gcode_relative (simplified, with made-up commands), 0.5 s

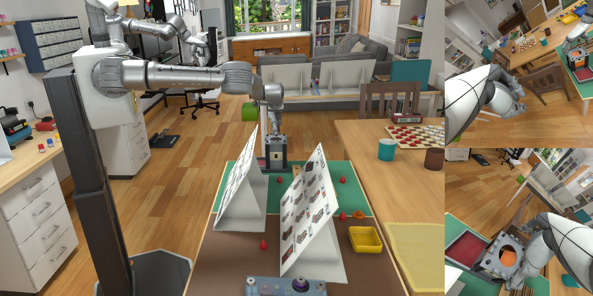R 737 1 207, 5 -4 -100, 41 91 -1, 104, tips 8 -14 131, 24 113 135, 7 117 133, -11 118 129. L 499 398 489, 0 0 -100, -100 10 0, 12, tips 16 -37 134, 26 -65 136, 7 -65 135, -11 -44 71. Base. Camera 155 -1335 769, 21 89 -40, 96 -27 -8

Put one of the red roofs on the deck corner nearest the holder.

T1 G91 G1 X0.4 Y0.4 Z2.6
T2 G91 G1 X0.0 Y0.0 Z0.0 A0.0 B0.0 C0.0 S12.3
